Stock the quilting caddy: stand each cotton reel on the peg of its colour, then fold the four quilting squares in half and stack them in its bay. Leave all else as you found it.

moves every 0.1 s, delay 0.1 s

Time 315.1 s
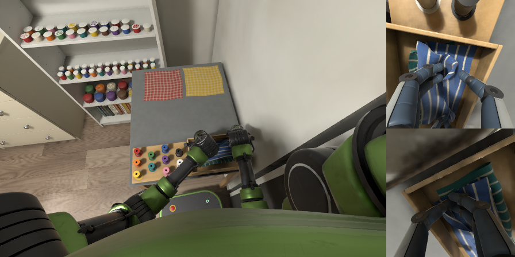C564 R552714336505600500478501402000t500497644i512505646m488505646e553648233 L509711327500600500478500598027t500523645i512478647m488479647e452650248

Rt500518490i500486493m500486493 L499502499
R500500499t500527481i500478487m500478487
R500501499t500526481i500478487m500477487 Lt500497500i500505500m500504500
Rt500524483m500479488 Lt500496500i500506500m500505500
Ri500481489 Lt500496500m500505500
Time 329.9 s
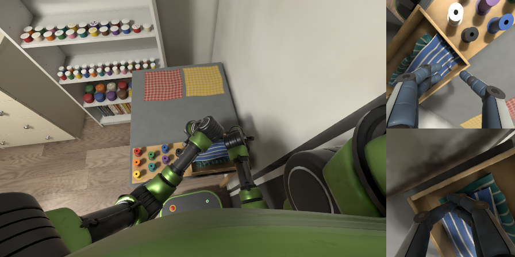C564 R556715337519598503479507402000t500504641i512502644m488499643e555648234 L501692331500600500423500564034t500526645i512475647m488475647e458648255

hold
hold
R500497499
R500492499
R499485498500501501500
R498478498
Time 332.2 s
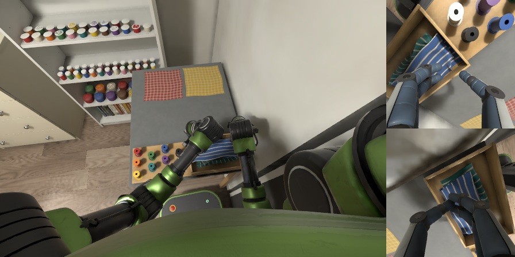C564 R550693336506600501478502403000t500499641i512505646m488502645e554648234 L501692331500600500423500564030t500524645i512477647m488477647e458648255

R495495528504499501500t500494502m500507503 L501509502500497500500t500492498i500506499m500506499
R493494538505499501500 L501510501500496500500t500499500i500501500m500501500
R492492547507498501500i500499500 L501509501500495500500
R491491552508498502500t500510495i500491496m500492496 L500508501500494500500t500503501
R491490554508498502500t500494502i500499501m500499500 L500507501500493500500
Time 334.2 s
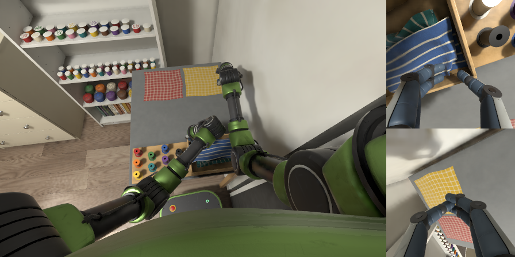C564 R537681417495592538485537408000t500499641i512499645m488499644e547644292 L503706333500600500406500533023t500521645i512481646m488480646e464645262

Rt500499500i500500499m500500499
Rt500494502i500504501m500504501
R499498500501500500500m500503501 L499499499
Rm500503501
Ri500502501
hold
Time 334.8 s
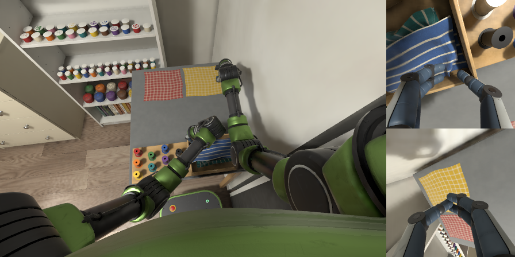C564 R536680421494591540485539409000t500496642i512502645m488502645e546642297 L503707333500600500405500531023t500521645i512481646m488480646e464645262

Rm500502501
Rt500496501i500502501
L499500499
hold
Rt500505498i500496498m500496498
Rt500516492i500487493m500487493
Rt500526484i500479487m500479487 L499499499
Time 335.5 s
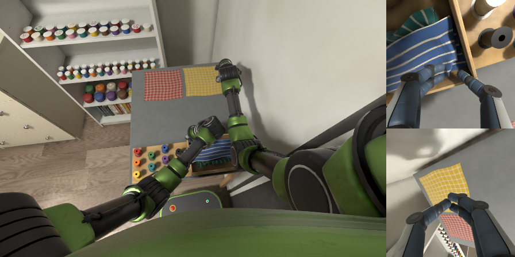C564 R536680421494591540485539409000t500493643i512503646m488503646e546642297 L503707333500600500405500531023t500521645i512481646m488480646e464645262

Rt500522486i500481489m500481489
Rt500514492i500487493m500487493
Rt500506497i500493497m500493497 L499501499
Rt500500501i500498499m500498499 L499502499
Rt500494503i500503502m500503502 L500505499
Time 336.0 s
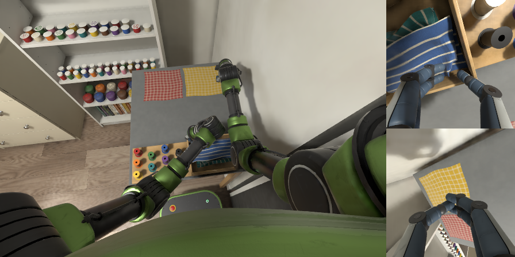C564 R536680421494591540485539409000t500498641i512500645m488500644e546642297 L503707334500600500405500531023t500521645i512481646m488480646e464645262

Rt500493503i500504502m500504502 L500506499
Rt500494502 L500508499501501500500
L500509499
L500510499
Rt500504498i500497498m500497498 L500509499
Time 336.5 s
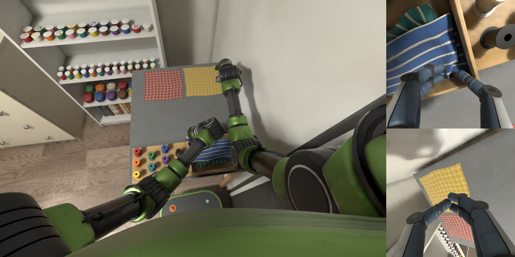C564 R536680421494591540485539409000t500492643i512504646m488504646e546642297 L503710334500600500405500532023t500521645i512481646m488480646e464645262

Rt500516492i500487493m500487493 L500507499
Rt500526484i500479487m500479487 L500505499
Rt500522486i500481489m500481489
Rt500514492i500488493m500488493
Rt500506497i500494497m500494497
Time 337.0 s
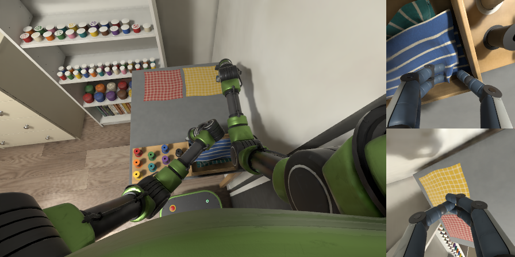C564 R536680421494591540485539409000t500499640i512500644m488500644e546642297 L504713334500600501405500532023t500521645i512481646m488480646e464645263

Rt500500501i500499500m500498500 Lt500496500i500504500m500504500
Rt500494503i500503502m500503502 Lt500495500i500505500
Rt500493503i500504502m500504502 Lt500495500m500505500
Lt500495500i500505500m500505500
Rt500495502 Lt500495500i500505500m500505500
Lt500495500i500505500m500505500
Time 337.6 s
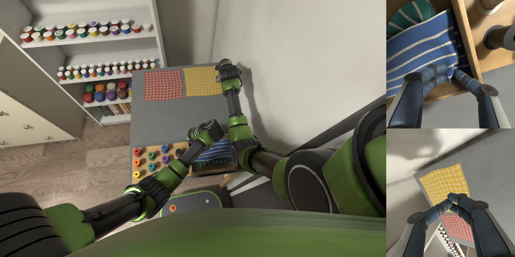C564 R536680421494591540485539409000t500494642i512504646m488504646e546642297 L504713334500600500405500532012t500515645i512486647m488486647e464645263

Rt500504498i500496498m500496498 Lt500495500i500505500m500505500
Rt500516491i500487493m500487493 Lt500495500i500505500m500505500
Rt500526483i500479487m500479487 Lt500495500i500505500m500505500
Rt500522486i500481489m500481489 Lt500495500i500505500m500505500
Rt500513493i500488494m500488494 Lt500495500i500505500m500505500
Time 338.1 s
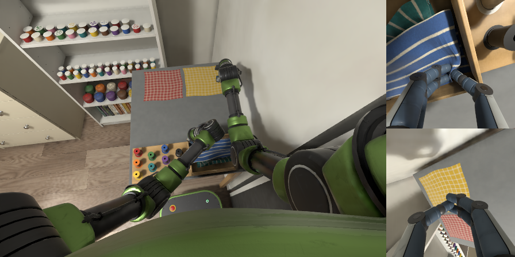C564 R536680421494591540485539409000t500500639i512500644m488500643e546642297 L504713334500600500405500532000t500508646i512493647m488492647e464645263

Rt500505498i500494498m500494498 Lt500494499i500506499m500506499
Rt500499501i500499500m500499500 Lt500498499i500507499m500507499
Rt500494503i500503502m500503502 Lt500490495i500508496m500508496
Rt500493503i500504502m500504502 Lt500478488i500517491m500517491
Lt500468479i500525485m500525485
Ri500503501m500503501 Lt500466477i500527484m500526484
hold
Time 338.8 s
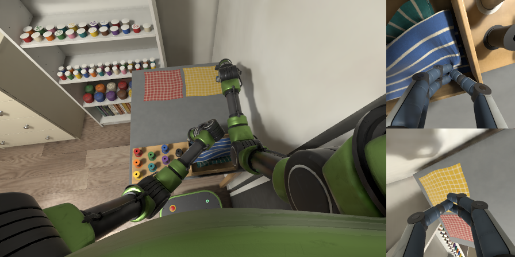C564 R536680421494591540485539409000t500495642i512503646m488503646e546642297 L504713334500600500405500532000t500507646i512495647m488495647e464645263

Rt500503498i500497498m500497498 Lt500468478i500526485m500525486
Rt500516492i500487493m500487493
Rt500526484i500478487m500478487
Rt500522487i500481489m500481489
Rt500513492i500488493m500488493
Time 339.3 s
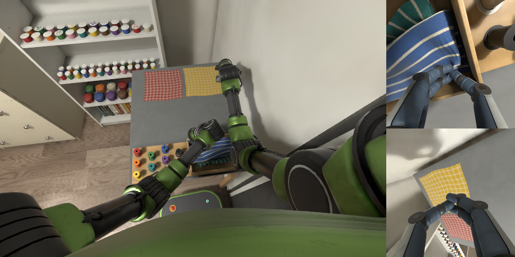C564 R536680421494591540485539409000t500500639i512500644m488500644e546642297 L504713334500600501405500532000t500506646i512495647m488496646e464645263

Rt500505497i500494497m500494497
Rt500500501i500499500m500499500
Rt500494503i500503502m500503502 L499499499
Rt500493503i500504502m500504502 L499497499500499500500
L498495498500498500500
Ri500503501m500503501 L498492498500497500500
L498490497500495500500
Rt500504498i500497498m500496498 L498488497500494500500
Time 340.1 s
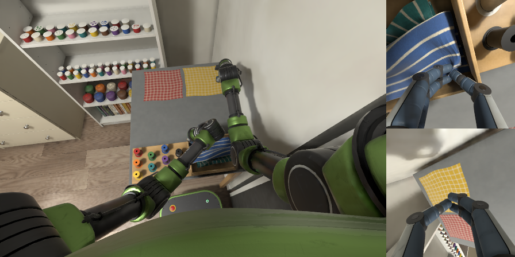C564 R536680421494591540485539409000t500493642i512504646m488504646e546642297 L503712333500600500405500531000t500506646i512495647m488496646e464645262

Rt500516492i500487493m500487493 L498487497500494500500
Rt500525484i500478487m500478487 L497487497499494500500
Rt500522487i500481489m500481489 L497489497499495500500
Rt500513493i500488494m500488494 L498491498
Rt500506497i500494497m500494497 L499494498500497500500
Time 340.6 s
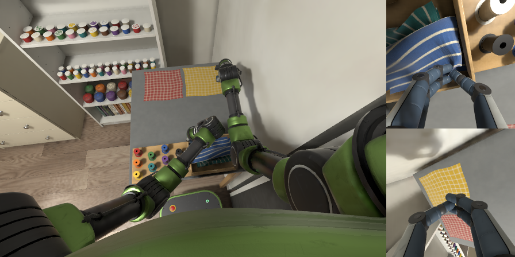C564 R536680421494591540485539409000t500500639i512499644m488499644e546642297 L503707332500600500403500522000t500506646i512495647m488496646e464645263

Rt500500501i500499500m500499500
Rt500494503i500503502m500503502
Rt500493503i500504502m500504502 L499499499
hold
Rt500495502i500503501m500503501
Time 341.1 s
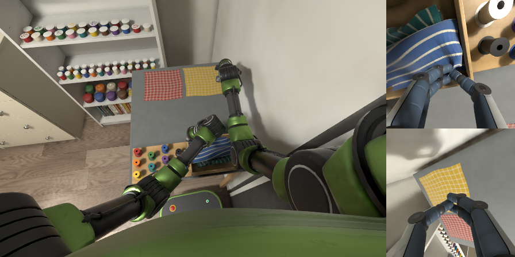C564 R536680421494591540485539409000t500496641i512502646m488502646e546642297 L503706332500600500402500520000t500506646i512495647m488496646e464645263

hold
Rt500504498i500496498m500497498
Rt500516492i500487493m500487493
Rt500526484i500478487m500478487
L500500499
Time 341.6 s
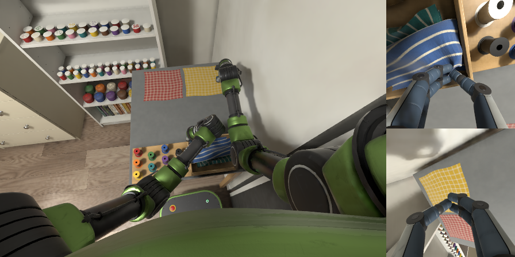C564 R536680421494591540485539409000t500495642i512502645m488502645e546642297 L502706332500600500402500520000t500506646i512495647m488496646e464645263

Rt500514492i500487493m500487493 L502501498
Rt500506497i500493497m500493497 L503501498
Rt500501500i500498499m500498499 L503501497
Rt500495502i500503501m500502501 Lt500470480i500524486m500522487
Rt500493503i500504502m500504502 Lt500484490i500511493m500509494
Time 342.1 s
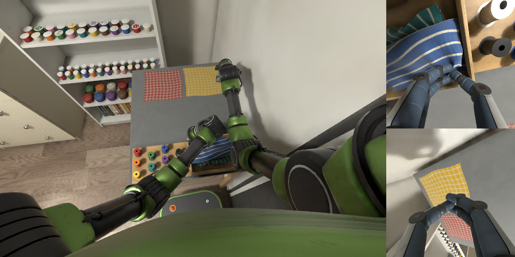C564 R536680421494591540485539409000t500499640i512500645m488500645e546642297 L503706332500600500402500520000t500506646i512495647m488496646e464645263

Rt500493503i500504502m500504502 Lt500506498i500492498m500491499
Rt500494502 Lt500517500i500483500m500482500
Lt500520501i500481501m500480501
Rt500501499i500498499m500498499 Lt500515501i500485501m500485501
Rt500514493i500488494m500488494 Lt500506500i500494500m500494500
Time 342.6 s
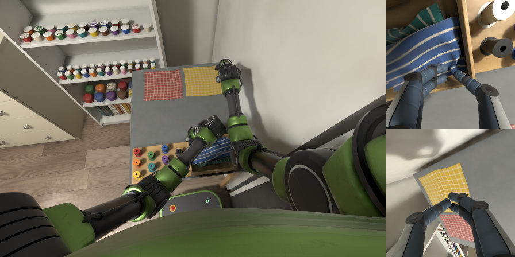C564 R536680421494591540485539409000t500491643i512505647m488505647e546642297 L504707332500600500402500520025t500521645i512480647m488480646e464645263

Rt500525486i500479488m500480488 Li500499500m500499500
Rt500524486i500480488m500480488 Lt500499500i500501500m500501500
Rt500515491i500487492m500487492
Rt500507496i500492496m500492496
Rt500501500i500498499m500497499
Rt500495502i500502501m500502501
Rt500493503i500504502m500504502
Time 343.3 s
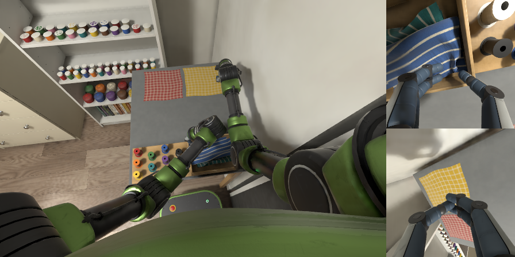C564 R536680421494591540485539409000t500498640i512500645m488500644e546642297 L504707332500600500402500520029t500524645i512477646m488477646e464645263

Lt500502500i500498500m500498500
Ri500503501 L499498499500501500500
Rt500496502m500502501 L499494499500502500500
Rt500501500i500499500m500499500 L498490499500504500500
Rt500513493i500489494m500489494 L497485500501505500500
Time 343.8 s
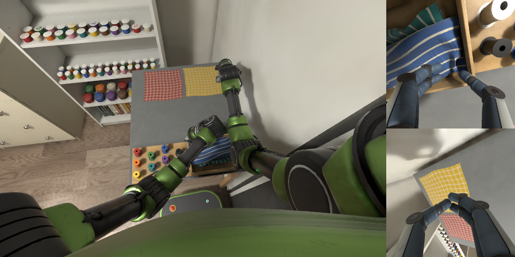C564 R536680421494591540485539409000t500492643i512504646m488504646e546642297 L503706332500600500402500521033t500525645i512476646m488476646e464645263

Rt500524485i500480488m500480488 L495483500501508500500
Rt500523485i500480488m500480488 L494482500500510500500
Rt500514492i500487493m500487493 L493483500500513501500
Rt500506497i500493497m500493497 L493483501500515501500
Rt500501500i500498499m500498499 L492483502500516500500
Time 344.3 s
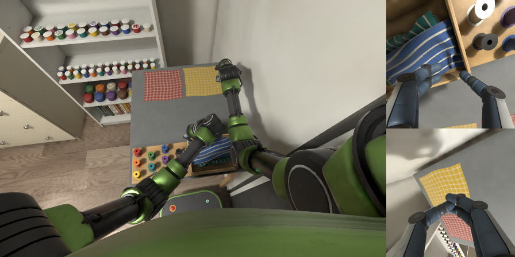C564 R536680421494591540485539409000t500499639i512499644m488499644e546642297 L502700332500600500405500532033t500526645i512475646m488475646e462646261

Rt500495503i500502502m500503502 L491483502500516500500
Rt500493503i500504502m500504502 L491484502500515500500
Ri500504502m500504502 L492486501500514500500
L494488501501511500500
L495491500500509500500
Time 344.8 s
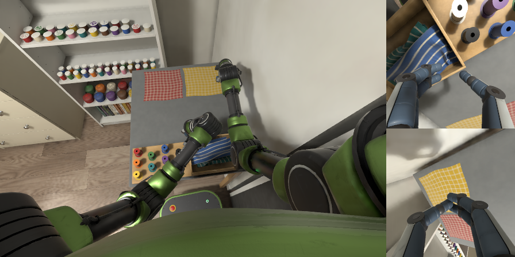C564 R536680421494591540485539409000t500495641i512503646m488503646e546642297 L499693333500600500414500552033t500526645i512475646m488475646e459647258

Rt500507497i500493497m500493497
Rt500519490i500484491m500484491 L498497499500503500500
Rt500526483i500478486m500478486
Rt500519488i500483490m500483490
Rt500510495i500490495m500490495 L500499499
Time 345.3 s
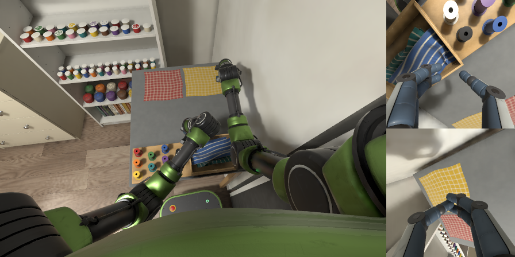C564 R536680421494591540485539409000t500499639i512500644m488500644e546642297 L498691334500600500419500558033t500526645i512475646m488475646e458648257

Rt500503499i500495498m500495498
Rt500497502i500500501m500500501
Rt500492504i500505503m500505503 Lt500503500i500497500m500497500
R498500500i500504502m500504502 L496497502500502500500t500509500i500492500m500492500
R496501501500499500500 L491495506500504500500i500492500m500492500
R492502502501498499500t500495502 L484490512500507500500
R488502504 L477486518500510500500
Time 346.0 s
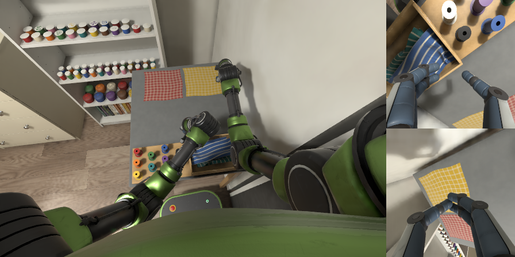C564 R536680421494591540486539409000t500494642i512504647m488504647e546642297 L497691334500600500420500560045t500532645i512470647m488470646e458648257

R485503505501497499500t500508496i500494497m500493497 L470481523500514500500
R483504507500497499500t500520489i500484491m500484491 L465478527501516500500
R482505507501496499500t500526483i500478486m500478486 L463477529501518500500
R481505508501496498500t500519488i500483490m500483490 L463477530501519500500
R480505508501496498500t500510495i500490495m500490495 L462479532501519500500
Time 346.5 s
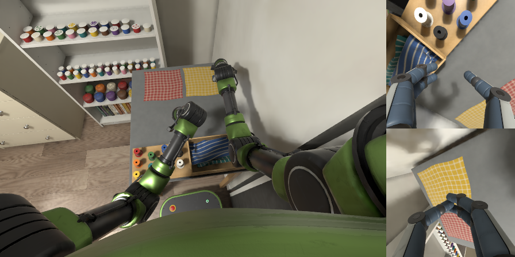C564 R530682424494591541490540409000t500499640i512500644m488500644e545641299 L486684344500600500432500574050t500534645i512467647m488467646e455648258

R480505508501497498500t500503499i500496498m500496498 L462481534501518500500
R481505508501497499500t500498502i500500501m500500501 L461485536500517500500
R481505508501497499500t500492503i500505502m500505502 L461489537500516500500
R482505507501496499500i500504502m500504502 L463492536500515500500
R483505507 L467493533501514500500
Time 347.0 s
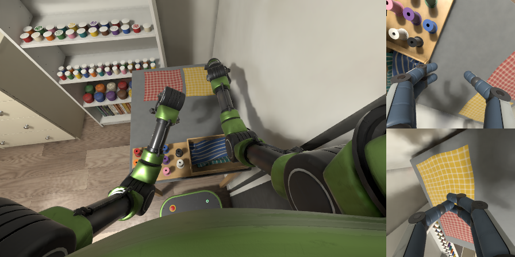C564 R523685428494591542495541409000t500497641i512501645m488501645e542638303 L471677358500600499453501588050t500534645i512467647m488467646e452646265

R486503505501497499500 L473495527501512500500
R490502503t500501500i500499499m500499499 L480496520501509500500
R494500501t500514494i500489494m500489494 L487497512501506500500
Rt500524486i500480488m500480488
Rt500524485i500480488m500480488
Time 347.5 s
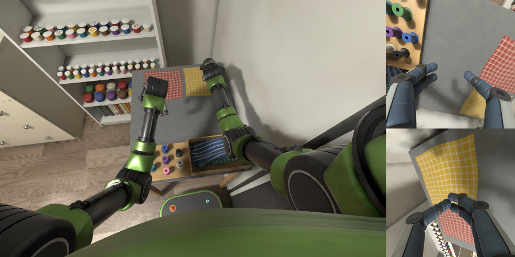C564 R518686430494590542499542409000t500494642i512503645m488503646e540637306 L461675369500600500468501595050t500534645i512467647m488467646e450644271

Rt500515491i500486493m500486493
Rt500507497i500492497m500492497
Rt500501500i500497499m500497499
R500501499t500495502i500502501m500502501 L500501499
R500506499t500493503i500504502m500504502e499504503 L500506499e500505502
R500513499e499512503 L500514499e500513502
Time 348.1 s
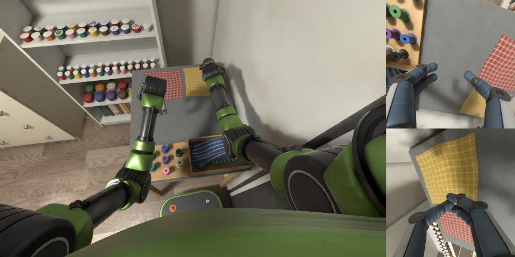C564 R517686430494590542499542409000t500497641i512501645m488501645e540636306 L460675370500600500469500595050t500534645i512467647m488467646e449644271

R500522499t500495502m500503501e499520503 L500523499e500521501
R500530499e499524503 L500530499e500526500
R500532499t500499501e499525503 L500532499e500527500
R500529499t500511495i500491495m500491495e499525503 L500530499e500527501
R500526499t500522488i500482490m500482490e499525503 L500527499e500526502
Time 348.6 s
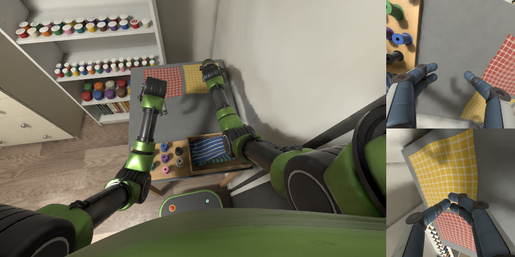C564 R518695429494591542499542409000t500491643i512504647m488504646e541643305 L460684368500600500468500595050t500534645i512467647m488467646e450651269

R500525499t500526483i500478487m500478487e499525502 L500525499e500526502
R500525499t500518489i500484491m500484491e499525502 L499525499e500526502
R500525499t500510494i500490495m500490495e499525502 L499525499e500526502
R500523499t500503498i500496498m500496498e500526502 L499523499e500526502
R500517499t500497501i500501500m500501500e500525502 L500518499e501525504
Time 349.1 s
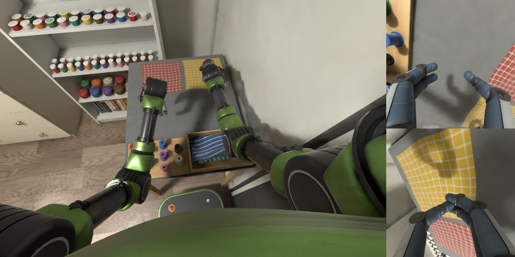C563 R517692431494590542498542409000t500499640i512499644m488499644e538640307 L459681371500600500470500595050t500534645i512467647m488467646e447648272

Rt500493503i500505502m500505502
Rm500504502
Rt500494503
Rt500495502
hold
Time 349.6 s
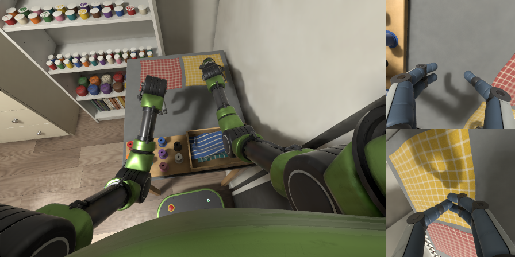C564 R513691427493590542499542409000t500494642i512503646m488504646e536641303 L456679366500600500468500595050t500534645i512467647m488467646e446649268

Rt500507497i500495498m500495498
R500500499t500519490i500485492m500485492
R500501498t500527483i500478487m500478487
R500502498t500520488i500482490m500483490
R501504497t500511494i500489494m500489494
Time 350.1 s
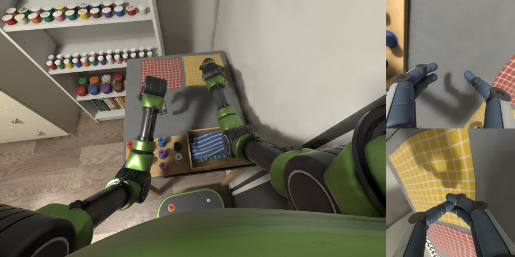C564 R513691427493590542499542409000t500500639i512499644m488499644e536641303 L456680366500600500468500595050t500534645i512467647m488467646e446649268

R502507496t500504498i500495498m500495498
R503509495t500498501i500499500m500499500
R503511494t500493503i500504502m500504502
R503511494499500499500t500493503i500504502m500504502
R503511495
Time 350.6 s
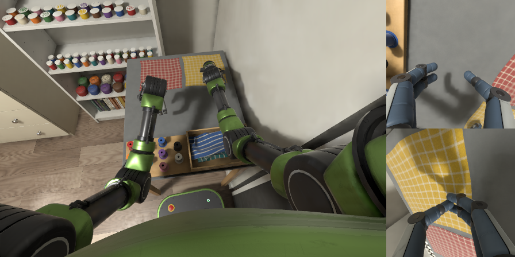C564 R514694426493590542499542409000t500496641i512501645m488501645e537641302 L456680366500600500468500595050t500534645i512467647m488467646e446649268

R503509495i500503501m500503501
R502507496
R501504497t500506497i500495497m500495497
Rt500518490i500485492m500485492
Rt500527483i500478486m500478486
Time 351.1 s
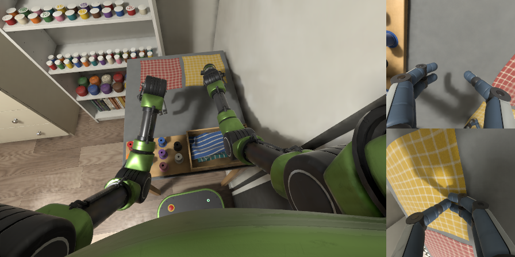C564 R515698424494591541500541409000t500494642i512503646m488503646e537642301 L456680366500600500468500595050t500534645i512467647m488467646e446649268

Rt500520488i500483490m500483490
Rt500511494i500489494m500489494
R500499499t500504498i500495498m500495498
Rt500498501i500500501m500500501
R500500499t500492504i500504503m500504503
R500501499i500504502m500504502
hold
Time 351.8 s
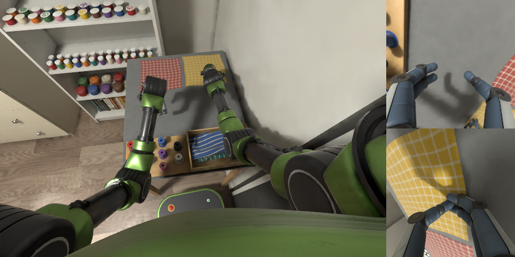C564 R515698424494591541500541409000t500496641i512502646m488502646e537642301 L456680366500600500468500595050t500534645i512467647m488467646e446649268

Rt500495502
R500499496t500499501i500499500m500500499
R500499493499500500500t500512494i500489495m500489495
R500501488498500500500t500523486i500480489m500481489
R500502484497500500500t500526483i500478486m500479487
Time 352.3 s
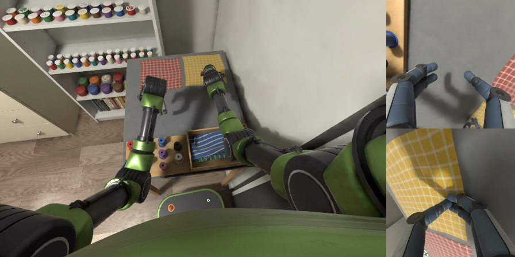C564 R515699423494591541500541409000t500495642i512501646m488502645e537642301 L456680366500600500468500595050t500534645i512467647m488467646e446649268

R501503480497500500500t500523485i500480487
R501503478496501500500t500520488i500482489
R501504476496501500500t500518488i500484490m500483490
R501503476496501500500t500519488i500483489
R501505475496501500500
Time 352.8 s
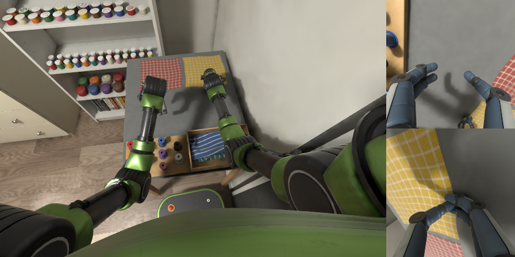C564 R515700415494593536499536407000t500500640i512497643m488499643e538645295 L456680366500600500468500595050t500534645i512467647m488467646e446649268

R501506474496501500500m500483490
R500507474495501500500m500483490
R500508473495500500500t500520488i500483490m500482490
R500509472495500499500
R500510471495501499500
